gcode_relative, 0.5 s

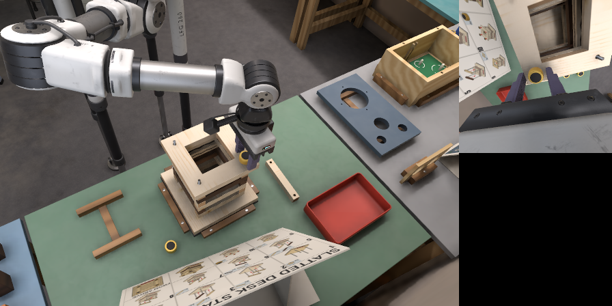R 665 46 208, 0 0 -100, -100 6 0, 42. Base. Camera 980 -242 841, -45 34 -83, 53 84 6

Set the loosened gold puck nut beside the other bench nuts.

G91 G1 X0.4 Y-0.2 Z-0.2 A0.0 B0.0 C5.8 S0.0
